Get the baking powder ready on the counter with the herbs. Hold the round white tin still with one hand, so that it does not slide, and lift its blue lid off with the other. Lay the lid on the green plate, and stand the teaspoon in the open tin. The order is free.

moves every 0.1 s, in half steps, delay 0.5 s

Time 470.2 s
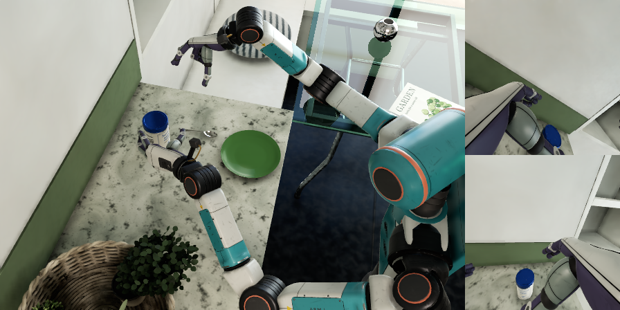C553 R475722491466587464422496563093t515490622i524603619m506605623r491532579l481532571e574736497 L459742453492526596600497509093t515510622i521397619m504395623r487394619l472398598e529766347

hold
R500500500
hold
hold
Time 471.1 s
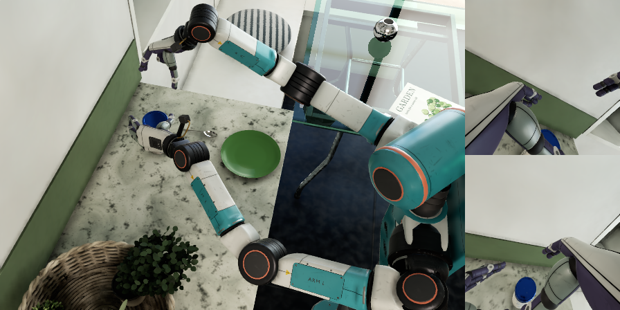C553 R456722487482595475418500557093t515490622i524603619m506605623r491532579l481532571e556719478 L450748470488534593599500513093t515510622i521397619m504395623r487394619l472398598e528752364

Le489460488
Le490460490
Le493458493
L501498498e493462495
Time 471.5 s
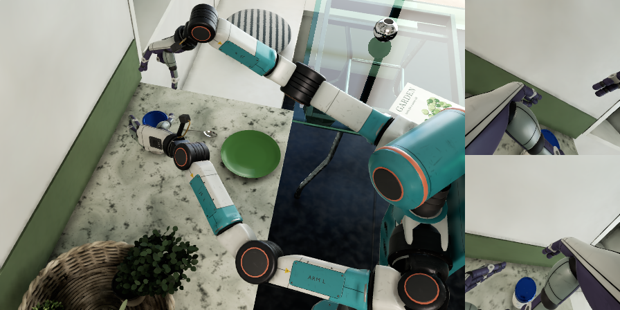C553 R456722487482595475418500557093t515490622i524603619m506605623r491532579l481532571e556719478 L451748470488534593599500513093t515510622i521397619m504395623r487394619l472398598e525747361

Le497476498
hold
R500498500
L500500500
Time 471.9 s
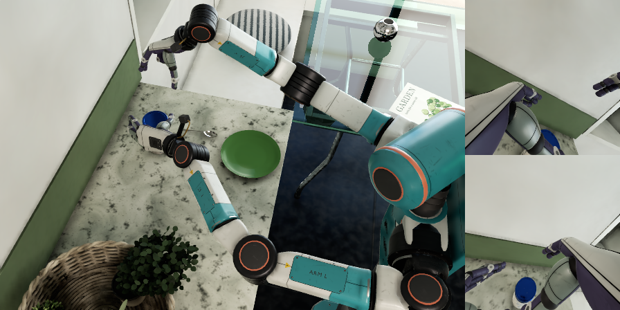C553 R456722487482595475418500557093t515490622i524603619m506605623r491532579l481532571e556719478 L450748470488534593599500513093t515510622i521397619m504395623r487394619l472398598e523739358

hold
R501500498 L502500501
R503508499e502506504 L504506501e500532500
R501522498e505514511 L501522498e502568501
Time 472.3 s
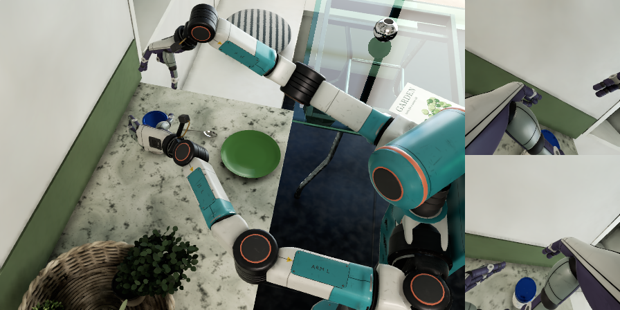C553 R456722487482595475418500557093t515490622i524603619m506605623r491532579l481532571e556719478 L450748470488534593599500513093t515510622i521397619m504395623r487394619l472398598e522734358

R498536499e505524513 L497538498e502590504
R497542498e504532512 L498544499e504598508
R500552500e504542515 L501552498e509602511
R501550498e506540516 L500550500e511590512
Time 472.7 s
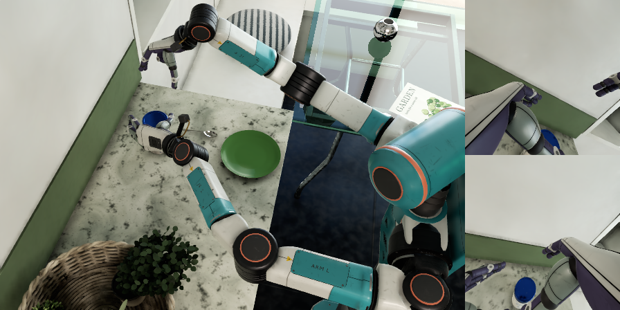C553 R456722487482595475418500557093t515490622i524603619m506605623r491532579l481532571e556719478 L450748470488534593599500512093t515510622i521397619m504395623r487394619l472398598e522734358

R503544499500500500500e504536515 L502544501e507574512
R503536499e500534510 L503536499500500500500e503564509
R504530498e499534509 L506532499e502560508
R501536503e499534509 L501536503e502560511
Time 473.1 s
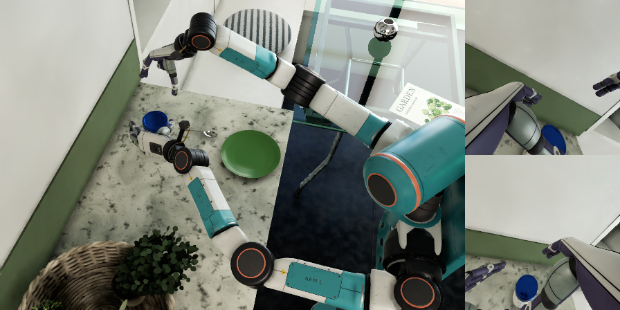C553 R456730487482595475418500557093t515490622i524603619m506605623r491532579l481532571e557724481 L450756470488534593599500513093t515510622i521397619m504395623r487394619l472398598e523751359

R499540504498500499500e500536510 L498540503e504564512
R501540503e499538512 L499542502e506566516
R501536498e499538512 L502536501e507564514
R501536498e499538512 L502536501e505564513
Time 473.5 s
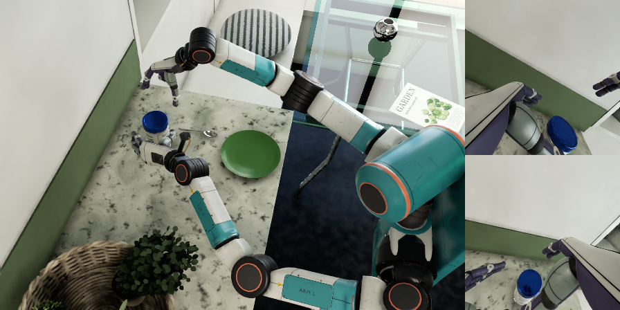C553 R456740486483595475418500557093t515490622i524603619m506605623r491532579l481532571e558733484 L450766469488534593599500513093t515510622i521397619m504395623r487394619l472398598e525769361

R502538501e501538513 L500536500e507566514
R497500501e500500500 L499506502498500499500
hold
hold
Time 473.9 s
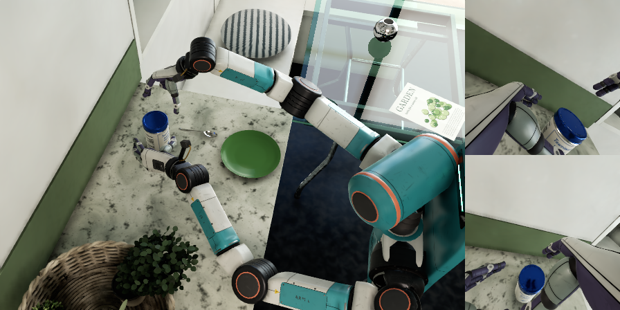C553 R456750487483595474418501557093t515490622i524603619m506605623r491532579l481532571e558743487 L450776470489535593599499512093t515510622i521397619m504395623r487394619l472398598e526786364

hold
hold
R487514505 L502500504
R475530512 L502502511e498492506
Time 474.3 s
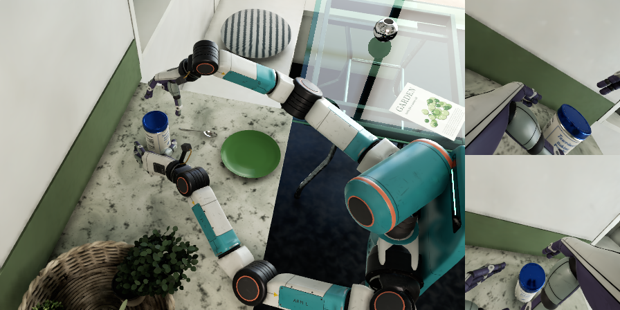C553 R457751487482595474418500557093t515490622i524603619m506605623r491532579l481532571e559744488 L450778470488535593599500513093t515510622i521397619m504395623r487394619l472398598e526788365

R468542515 L502506526500498500500e498482513
R473546515 L502508536502496501500e500476522
R480548511502500501500 L503514541502496501500e505472532
R488548507 L500520543500496500500e511470541
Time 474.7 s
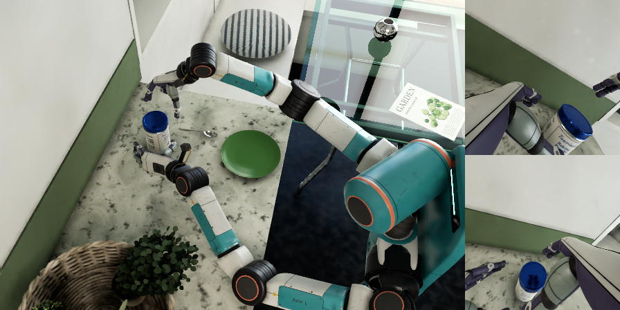C553 R456753487483595474418501557093t515490622i524603619m506605623r491532579l481532571e558745488 L450778470488535593599500513093t515510622i521397619m504395623r487394619l472398598e525788365

R494544501 L497526544500496500500e515470546
R500540500 L496530541500496500500e518472548
R502530501 L496528534500496500500e521470548
R503522499 L498524528500496500500e523470545
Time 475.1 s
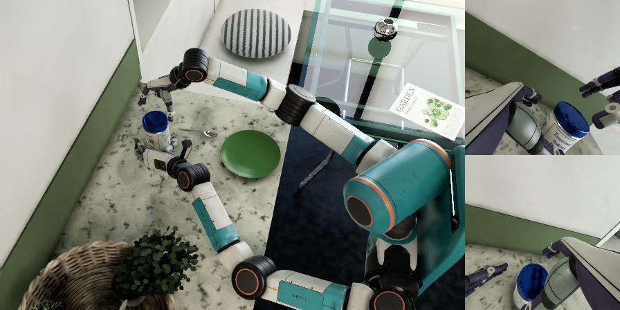C553 R450761490483595474418501557093t515490622i524603619m506605623r491532579l481532571e555747484 L450779475487535593599500514093t515510622i521397619m504395623r487394619l472398598e525784368

R501510498 L499516519e518476534
L499510509500498500500e511486522
L499504504
hold
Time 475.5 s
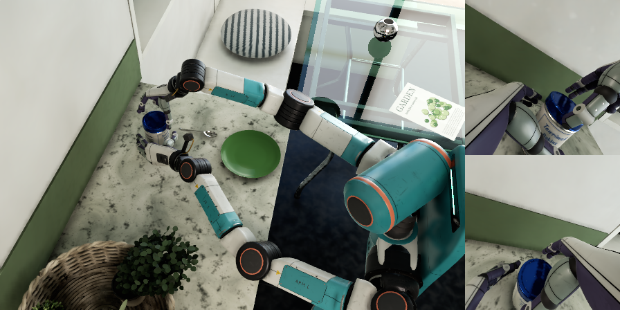C553 R448771491483595475418500557093t515490622i524603619m506605623r491532579l481532571e555752485 L449785484484534593599500517093t515510622i521397619m504395623r487394619l472398598e528778378

L503498499
hold
R501500498
hold
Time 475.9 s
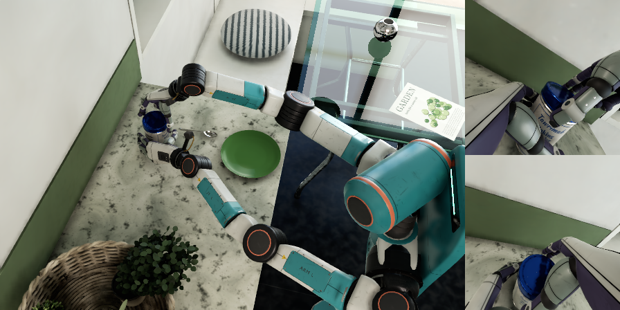C553 R448774491483595475418500557093t515490622i524603619m506605623r491532579l481532571e556754486 L448789489482534592598500519093t515510622i521397619m504395623r487394619l472398598e532773385

hold
L502498501
R502498501
hold
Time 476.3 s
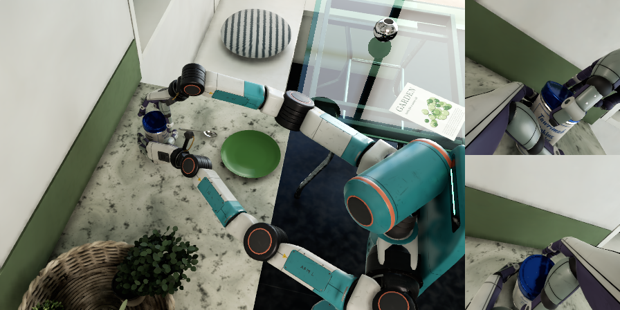C553 R448774491483595475418500557093t515490622i524603619m506605623r491532579l481532571e556754486 L448789489482534592598500519093t515510622i521397619m504395623r487394619l472398598e532773386

L500498500
R501498498
hold
Rt500504500i500497501m500497500 Lt500497500i500503501m500503500r500504500l500502501
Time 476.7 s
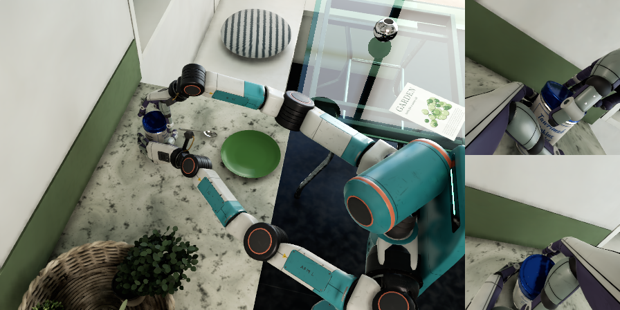C553 R448774491483595475418500557093t515490622i524603619m506605623r491532579l481532571e556754486 L448789489482534592598500519093t515510622i521397619m504395623r487394619l472398598e532773386

Rt500507500i500494502m500493500 Lt500493500i500506502m500507500r500507500l500505503
Rt500510500i500492503m500490500 Lt500490500i500509503m500510500r500509500l500507504
Rt500510500i500492502m500489500 Lt500489500i500510503m500511500r500510500l500507503
Rt500511500i500491502m500489500 Lt500489500i500510502m500511500r500510500l501507503
Rt500499500i500501500m500494500 Lt500489500i500499500m500511500r500511500l501507503
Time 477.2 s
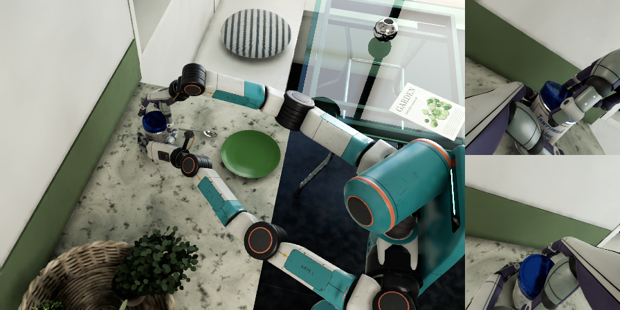C553 R448774491483595475418500557093t515490622i524603619m506605623r491532579l481532571e556754486 L448789489482534592598500519093t515510622i521397619m504395623r487394619l472398598e533772386

Rt501520500i499492501m500492500r500499497l501500498 Lt500501500i500498500m500511500r500511500l500506502
Rt503541495i499482502m500481498r500499496l502499496 Lt501482500i500510502m500504500r500501500l500502501
Rt505557487i498473502m500473496r500499496 Lt502460494i499522502m500508499r500503500
Rr500499496l502499496 Lt504444485i499529500m500513498r500505500
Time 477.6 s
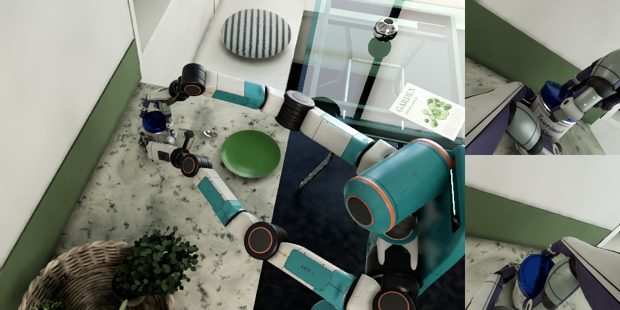C553 R448774491483595475418500557082t515499622i524596621m506595623r491532579l481532571e556754486 L448789489482534592598500519079t515500622i521405622m504405623r488405620l472406602e533772386

Rt505557484i498470501m499469494r500499496l502500496 Lt503446485i499527500m500515498r500507500
Rr500499496l502500496 L501502498t504445483i499530500m500517498l500503501
Rr500499496l501499496 L500504500m501518497r501507500
R500498500 L500506500
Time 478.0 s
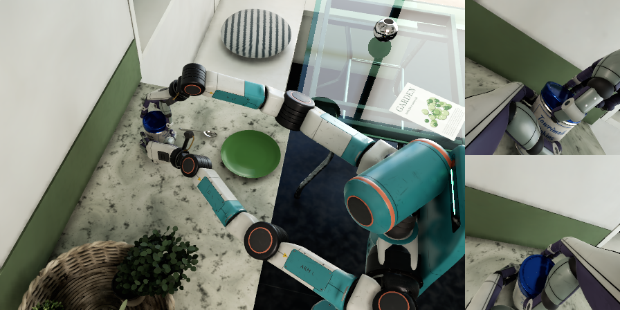C553 R448774491483595475418500557078t515500622i524594622m506593623r491531576l482532568e556754486 L448789489482534592598500519073t516498622i521409622m504411623r487412620l472412605e533772386

R498494499t506557483r500499496l500500497 L500510500e498496499
R498490499 L500510500e497494501
R498484499r500499496l501500498 L500510500e501498503
R500478500t507557482r500500496l501501498 Le504500505
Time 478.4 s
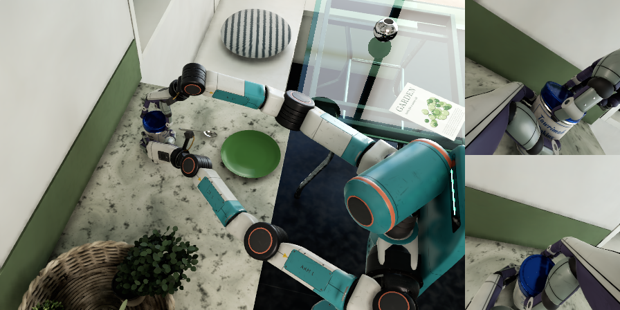C553 R449774491483595474418500557078t514501623i524594622m506593623r492530572l483531564e556754486 L449789489482534592598500519070t515496623i521409622m504411623r487412620l472413605e532773386

R501470498
R503470499 L501510498t500445481i499529499
R500478500t507557482r500500497
R501476503 L498506499499498497500
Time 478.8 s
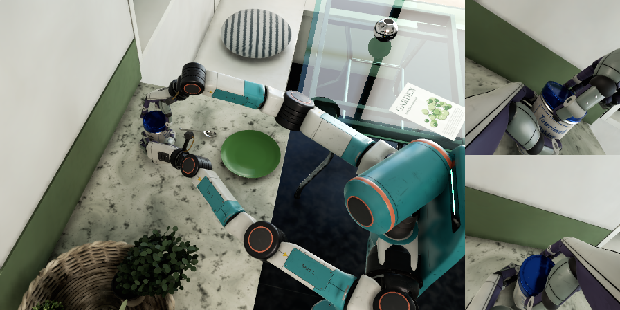C553 R448773491484595474418501557077t513501623i524594622m506593623r492529568l483530559e555753486 L448789489482534592598501519070t517496623i521410623m505412623r488413620l472415606e532772385

R500470500 L499502497
R500472500 L499500497t500445481e495494497
R500478500 L499500497e495492497
Rt503556482 Le497498498
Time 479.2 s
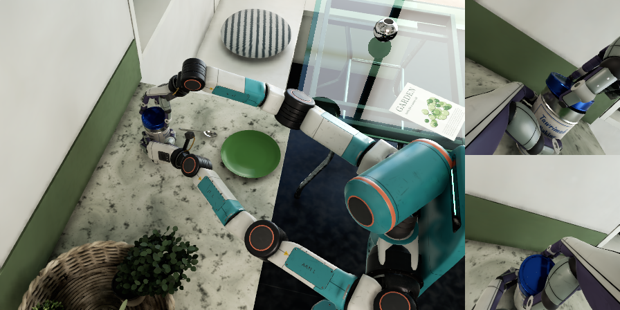C553 R448768491483595475418500557077t515501623i524594622m506593623r492529566l483531557e555750485 L449789489482534592598501518070t517496623i522410623m505412623r488413620l472415606e532771386

L498500499
hold
hold
R508498498500502500500t500549488i498474502m500473496 Lt500470495i500514501m500508499r500503500
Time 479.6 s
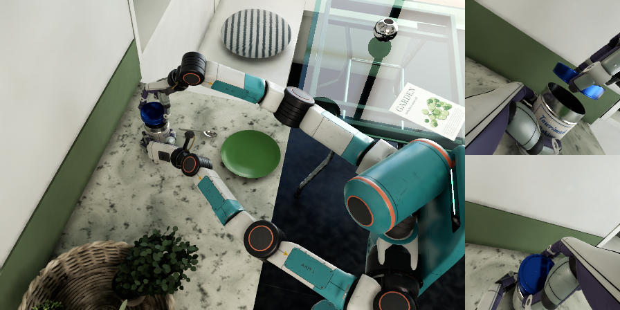C553 R448762491483595475418500557077t517501623i524595622m506593623r492529565l483531557e554746483 L449789489482534592598500519070t516496623i521410623m505412623r488413620l472415606e532770385

R517500497500504500500t499541491i499479502m500478497 Lt501500500i501500500m501500500r501500500
R534500496500506500500t499536494i499482502m500481498 Lt500501500i500499500m500499500r500499500l500499500
R551500493500508500500t500532495i499484502m500482499
R564502491500510500500t500529496i499485502m500484499 Lt499499500i499500500m499499500r500499500l500498499
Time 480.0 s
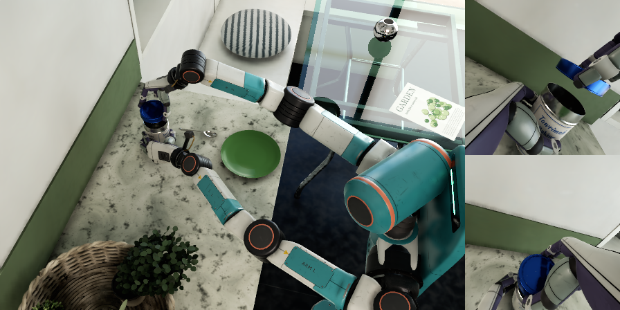C553 R448761491483595475418500557077t517501623i524595622m506593623r492529565l483531557e554746483 L449789489482534592598500519070t516496623i521410623m505412623r488413620l472415606e532770386

R572504486500512500500t501528496i499486502m500485499 Lt500499500i500499500m500499500r500498500
R577504487498512499500t501526497i499487502 Lt500503499i500495499m500495500r500495500l500495498
R578508488498512499500t501525497i499488502m500486499 Lt499506499i500491498m500492500r500492500l500492497
R576514489498514499500 Lt499507498i500491497m500490500r500493500l500492497
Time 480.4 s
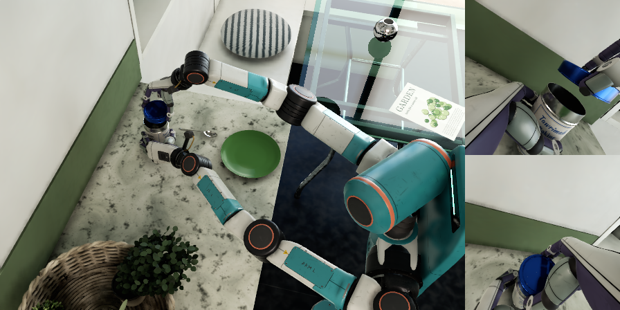C553 R452762491482595475420500559078t515501623i524595622m506593623r492529565l483531557e558748488 L448789489482534592598500519075t516499623i522409622m505410623r488412620l472415606e532770386

R576520489498514499500t501524498 L503496499t499507499i500493498m500490500r500490500l500492496
R574526490498514499500m500487499 L505486493t500506500r500491500l500492496
R572532491499512497500t501523498i499489502 L504474483t500503500e470492458
R570534490501512498500 L506462473r500497500e457476442
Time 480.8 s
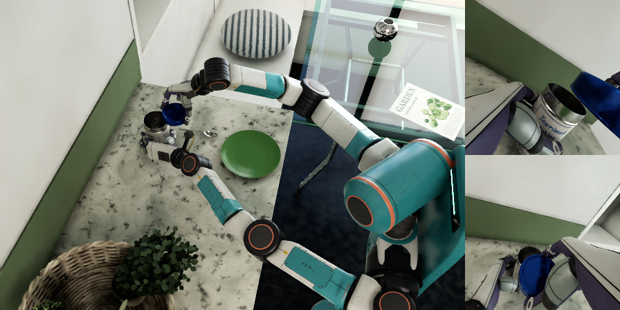C553 R469763488479595477426500567079t514500623i524595622m506593623r492529565l483531557e573754501 L448789489482534592598500519080t516501623i522405622m505407623r488408620l472411604e532770385

R569536487500514500500 L508454464e457472435
R569536487498514499500t502523499 L510444461e463474434
R568536488498514499500 L510436456e466472436
R569538491499514497500 L507430451500500500500e470468438
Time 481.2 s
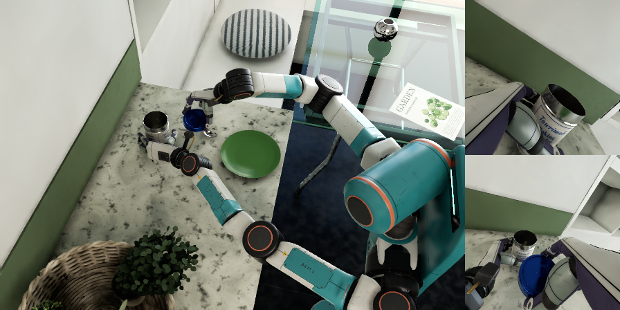C553 R483767486477595479432500574079t514500622i524595622m506593623r492529565l483531557e582756507 L449788488482534592598500519093t515509622i522397619m505396623r488397620l472401600e530771384

R570536490501512498500 L503424446e474464439
R568536488500512500500 L495424443500496500500e481462443
R563536490498512499500 L487428441500494500500e484462448
R556538492499510497500 L478432437500492500500e489464449
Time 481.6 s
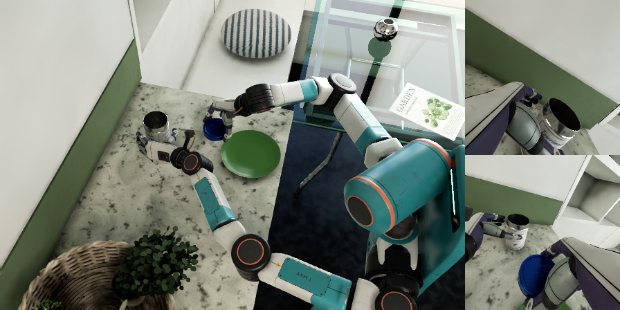C553 R499775484475595482440499580079t514500622i524595622m506593623r492529565l483531557e593759512 L450778481482534592598500520093t515510622i522397619m505396623r488394620l472399598e522766370

R548538494501508498500 L469438433500488500500e492466456
R536534493 L466440436500488500500e495470465
R525530495498502499500 L467446441500488500500e498472467
R513522499 L471460451500490500500
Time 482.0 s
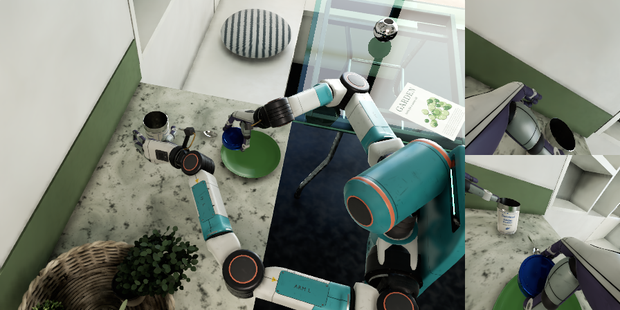C553 R515784482473595485450499587079t515499622i524594622m506593623r492529565l483531557e607760515 L450761468479534592598500522093t515510622i522397619m505396623r488394620l472399598e515756354

R507512500 L478470465500492500500
L490482483
hold
R500500500
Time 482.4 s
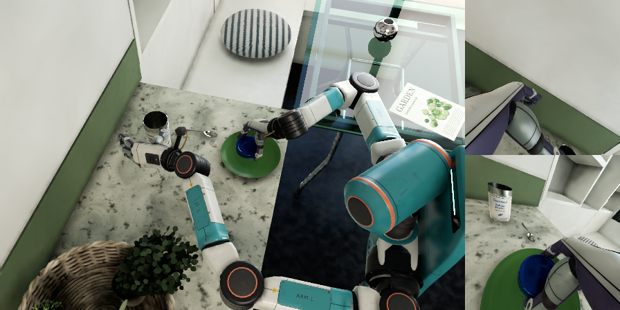C553 R524791480472595486454499589079t515499622i524594622m506593623r492529565l483531557e613761516 L444749455473534590596500529093t515510622i522397619m505396623r488394620l472399598e514751347

R499500497 L501498498
R501500498
R500504500 L501498498
R500510500
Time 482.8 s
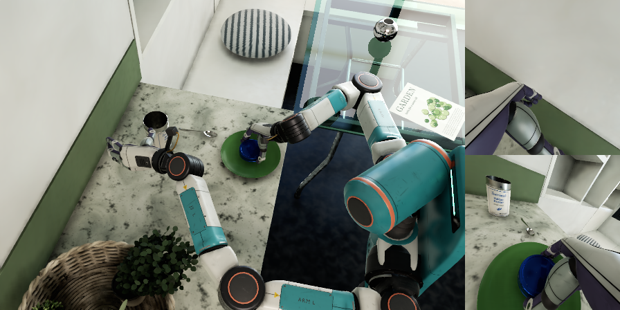C553 R526795480473595486454500589079t515499622i524594622m506593623r492529565l483531557e615761516 L439742448468534588594500534093t515510622i522397619m505396623r488394620l472399598e514747343

R500514500
R500516500t501518499i499493501m500491500
R502514501t500506500i500498500m500497500r500500499l500499500
R503512499t500499500i500501500m500501500r500500499l500500499
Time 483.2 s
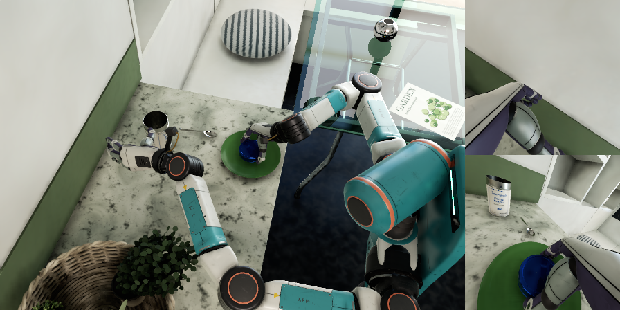C553 R526795480473595486454500589079t515499622i524594622m506593623r492529565l483531557e615761516 L439742448468534588594500535093t515510622i522397619m505396623r488394620l472399598e514747343

Rr499500500l500501500
R500506500t500499500m500501500r500500501l500501500
Rt500499500i500501500r500500501
Rt500499500m499502500
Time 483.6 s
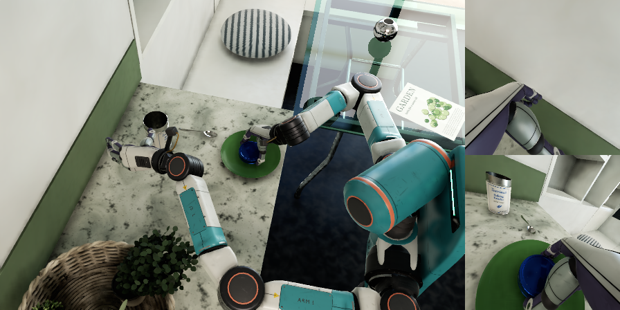C553 R526798480473595486454501589079t515499622i524595622m506593623r492529565l483531557e615762516 L439742448468534588594500535093t515510622i522397619m505396623r488394620l472399598e514747343

Rt500499500i500502499m499503500r500500499
Ri500501500m499503501
R501502498t500499500i500501500m499504501
R500492500t500495500i500504499m499511500r500500503l500500502
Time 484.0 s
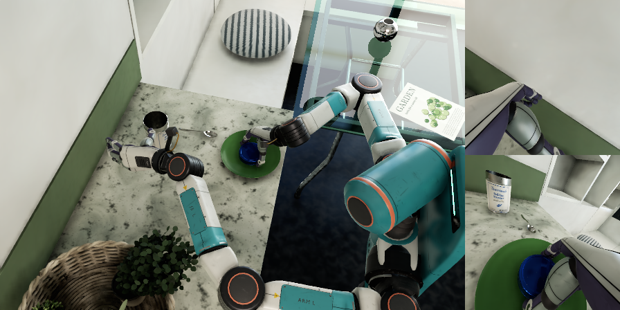C553 R526799480472595486454499589083t515497622i524596621m507594622r492529565l483532556e615762516 L439742447468534588594500535093t515510622i522397619m505396623r488394620l472399598e514747343

R499480502t500494500i500506498m499515499r500501507l500500505
R493464503501502498500t500496500m500509500r500501505l500500510
R484456506503502495500t500502500i500497501m501497500r499503510l499501513
R467460516506506487500t500507500i500492502m501489500
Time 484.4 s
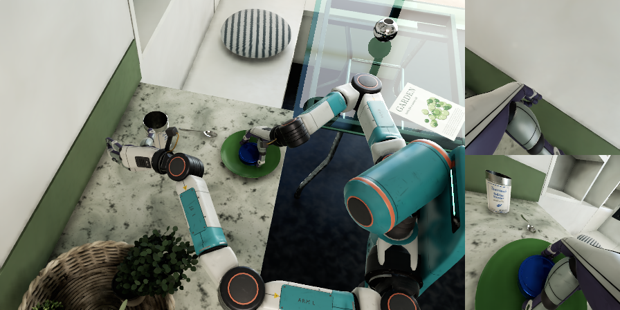C553 R526799480472595487454499589085t515496622i524598621m507595623r492529565l483532556e615762516 L439742447468534588594500535093t515510622i522397619m505396623r488394620l472399598e514747343

R451472525511508481500t500510500i500490503m500487500r499501505
R435484531514510476500t500510500i500491502m500489500
R426494534516512472500t500510500i500492502m500490500
R421498538519514469500t500511500i500492501m500490500e397476463
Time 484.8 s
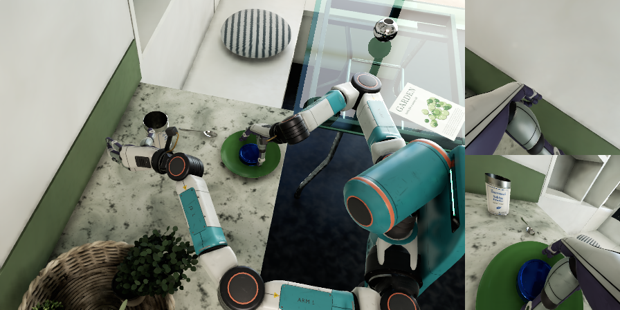C553 R525795481473595487455500589093t515490622i524603619m506608623r492529570l483531561e614762516 L439742448468534588594500535093t515510622i522397619m505396623r488394620l472399598e514747343

R420500540519514469500t500510500i500491500m500489500e406452460
R420498540520512470500t500508500i500490500m500489500e409442452
R421502541519512472500t500506500i500490500m500489500e410442444
R425506539518512474500t500505500i500490500m500489500e417450436
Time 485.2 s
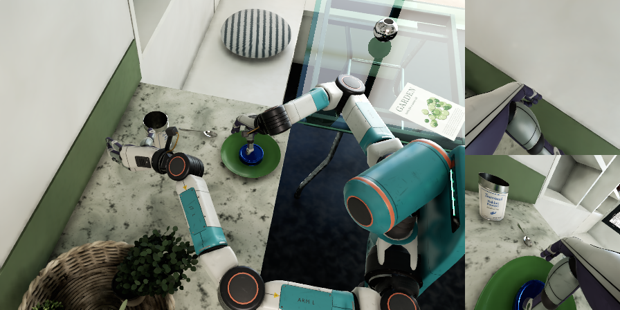C553 R515789486486599495460499592078t515500622i524593622m506594623r491531579l482532571e597762513 L439742447468534588594500535093t515510622i522397619m505396623r488394620l472399598e514747343

R435510535516510477500t500506500i500495500m500495500e424470434
R453520526513508485500t500507500i500495500m500496500
R469528517510504490500t500508500
R483530510506502495500t501507498i499492499m500493498r500500498l501500499
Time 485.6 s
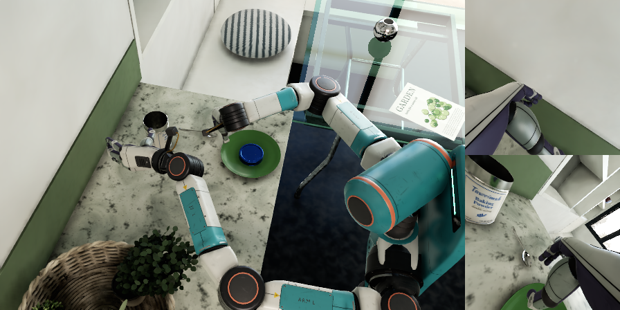C553 R499789495510599508468496595054t515512622i524581623m506581623r491531579l482532571e576754503 L439742447468534588594500535093t515510622i522397619m505396623r488394620l472399598e514747343

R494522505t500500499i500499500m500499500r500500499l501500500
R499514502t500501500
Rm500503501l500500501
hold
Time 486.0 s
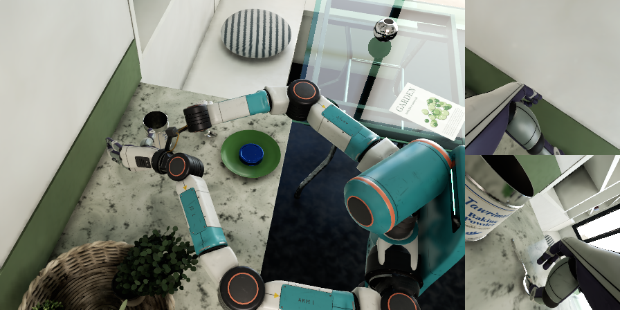C553 R485791502528595517475490596037t515519622i524572623m506572623r491531579l482532571e559747490 L439743447468534588594500535093t515510622i522397619m505396623r488394620l472399598e514747343

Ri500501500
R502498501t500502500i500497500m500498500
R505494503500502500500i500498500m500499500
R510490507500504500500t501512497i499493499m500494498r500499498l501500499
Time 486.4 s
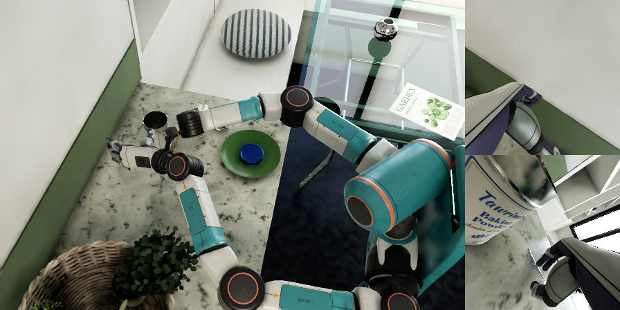C553 R483796503531593519475488596029t515524621i524569623m506569623r491531578l482532570e556750486 L439742448468534588594500535093t515510622i522397619m505396623r488394620l472399598e514747343

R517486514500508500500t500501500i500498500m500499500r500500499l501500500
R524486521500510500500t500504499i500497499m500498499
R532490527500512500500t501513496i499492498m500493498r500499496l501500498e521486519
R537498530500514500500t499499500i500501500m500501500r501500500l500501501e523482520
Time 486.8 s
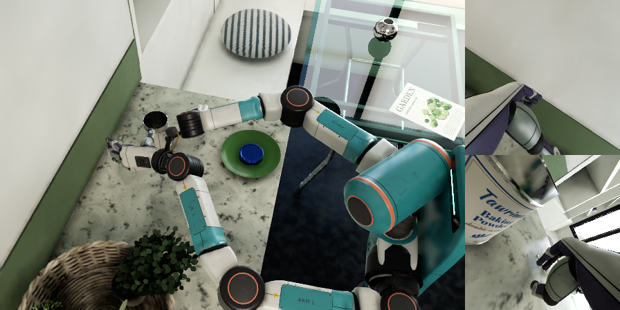C553 R483796504530593519475488596029t515526622i524569623m506570623r491531578l482532570e556750487 L439742447468534588594500535093t515510622i522397619m505396623r488394620l472399598e514747343

R536506529500514500500t500505499i500498500m500498500r500499498l500500499
R531512526500512500500t499491503i501506501m500503502r500500501l500501502
R522512517500508500500
R514506512500506500500m500502501
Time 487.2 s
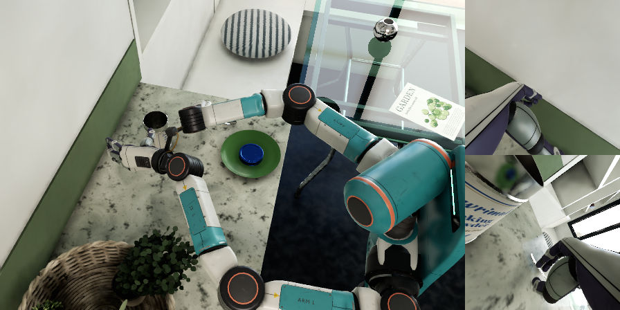C553 R486794507531593518480488597020t516531621i524565623m506566622r491531578l482532570e558749489 L439742447468534588594500535093t515510622i522397619m505396623r488394620l472399598e514747343

R507502505
hold
hold
hold
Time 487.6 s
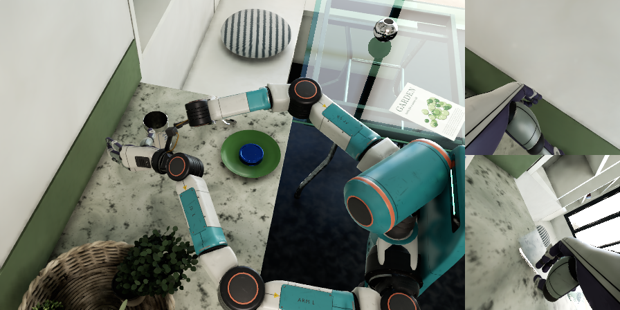C553 R494795513533593514491488599016t515533621i524564622m506565622r492531577l482532569e563748494 L439742448468534588594500535093t515510622i522397619m505396623r488394620l472399598e514747343

R505500503
R510502507
R515506510
R518510510
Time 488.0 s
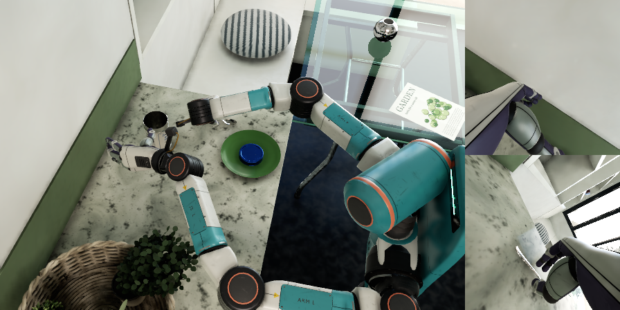C553 R496796514533593514493488599022t515529622i524566623m506566623r492531578l482533570e564748494 L439742448468534588594500535093t515510622i522397619m505396623r488394620l472399598e514747343

R512514508
R505516503
R502512501
R501506498
